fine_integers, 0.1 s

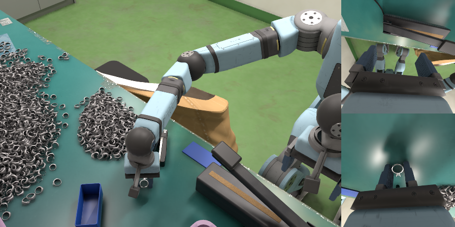R 754 -387 12, 0 0 -100, 70 -71 0, 28. L 633 -2 272, 0 0 -100, 0 -100 0, 94. Camera 1135 64 851, -53 -48 -69, -67 74 0
75412,-38716,1205,29038,11969,-14,2796,63312,-157,27201,-31414,-16,8,9400

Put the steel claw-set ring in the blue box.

75416,-38725,1213,29013,11975,-12,2643,63313,-158,27200,-31414,-19,13,9400
